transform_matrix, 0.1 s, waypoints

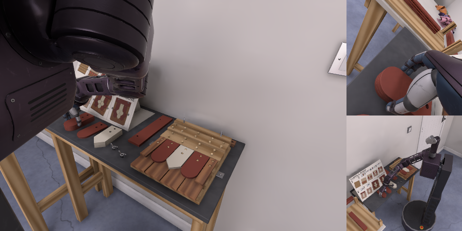R 464 223 26, 0 0 -100, 38 92 0, 61, tips 13 3 105, 20 76 105, 5 76 106, -8 34 55, -18 33 50. Base. Camera -153 -272 475, 86 11 -50, 16 -98 6
matrix: -0.924 0.381 0.000 0.464 0.381 0.924 -0.001 0.223 -0.001 -0.001 -1.000 0.026; gripper: 0.061; thumb: 0.013 0.003 0.105; index: 0.020 0.076 0.105; middle: 0.005 0.076 0.106; ring: -0.008 0.034 0.055; little: -0.018 0.033 0.050
base: 0.000 0.000 0.000

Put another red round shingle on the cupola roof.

matrix: -0.928 0.373 -0.009 0.463 0.373 0.928 0.004 0.223 0.010 0.000 -1.000 0.027
